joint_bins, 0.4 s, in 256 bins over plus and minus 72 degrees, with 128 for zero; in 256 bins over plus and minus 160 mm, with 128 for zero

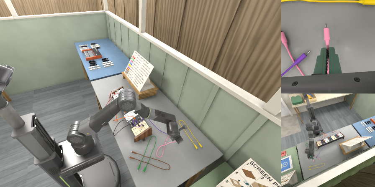R joints 22 58 60 14 39 150, 718 -291 44, 44 0 -90, -2 -100 -1, 3. Torso joints 461. Base. Camera 164 -660 1012, 37 66 -65, 88 -47 2

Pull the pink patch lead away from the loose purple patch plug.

129 133 127 123 122 140 9 128 128 128 128
